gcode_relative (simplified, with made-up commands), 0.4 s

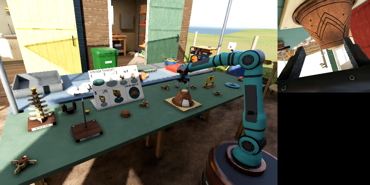R 639 64 111, -45 77 -45, -88 -46 10, 73. Base. Camera 52 1205 599, 64 -65 -41, -71 -71 3

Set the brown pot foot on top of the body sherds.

G91 G1 X57.7 Y101.6 Z-6.3 A-26.7 B6.8 C-6.7 S85.5
